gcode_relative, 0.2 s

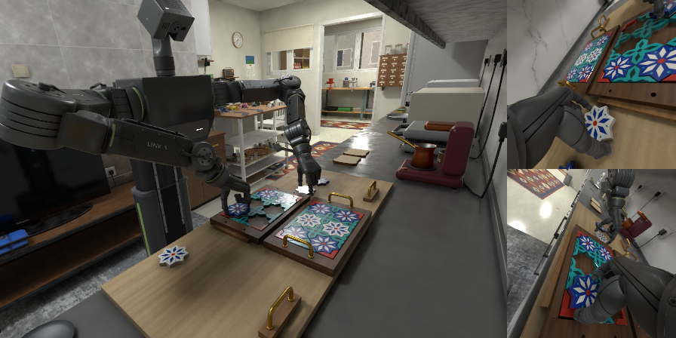R 405 -74 950, 0 2 -100, 38 92 2, 35, tips 12 6 105, 13 71 105, 5 37 58, -8 34 52, -18 34 46. L 484 183 930, 1 -1 -100, -82 58 -1, 43, tips 13 -1 104, 13 -77 106, 5 -37 62, -9 -34 56, -18 -32 50. Base. Camera 844 -537 1294, -59 73 -34, 79 61 -5

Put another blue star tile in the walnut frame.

T1 G91 G1 X0.5 Y-0.3 Z-1.3 A0.0 B0.0 C-0.5 S32.2
T1 M100 (thumb) 0.0 -3.3 0.0
T1 M100 (index) -0.6 2.1 0.0
T2 G91 G1 X-0.7 Y-0.3 Z-1.4 A0.2 B-0.4 C0.0 S37.3
T2 M100 (thumb) 0.0 -4.1 0.0
T2 M100 (index) 0.0 3.7 0.0
